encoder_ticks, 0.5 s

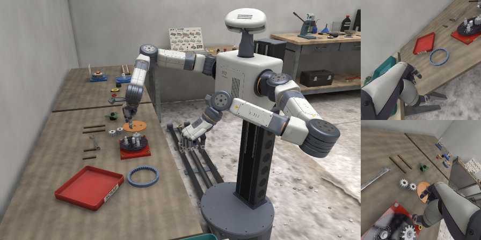R joints 103 34 -116 92 -96 105 -28, 553 -274 98, 0 0 -100, -14 -99 0, 32, tips 15 14 124, 15 79 125, 7 44 75, -10 40 66, -21 39 60. L joints 71 61 -63 125 64 -76 41, 501 202 163, 0 0 -100, -94 34 0, 33, tips 15 -14 124, 15 -79 125, 6 -44 74, -9 -40 66, -21 -39 59. Torso joints 611. Base. Camera 1007 894 705, -49 -75 -44, -83 55 -1
3223,2437,731,3095,952,3241,1733,32,15,14,124,15,79,125,7,44,75,-10,40,66,-21,39,60,2858,2747,1334,3471,2781,1187,2519,33,15,-14,124,15,-79,125,6,-44,74,-9,-40,66,-21,-39,59,611,0,0,2048

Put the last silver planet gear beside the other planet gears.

3199,2303,694,3006,1093,3222,1910,33,15,14,124,16,79,125,7,44,75,-10,41,66,-22,39,59,2857,2747,1334,3472,2779,1189,2520,33,16,-13,124,15,-79,125,6,-44,74,-9,-40,66,-21,-40,59,612,0,0,2048
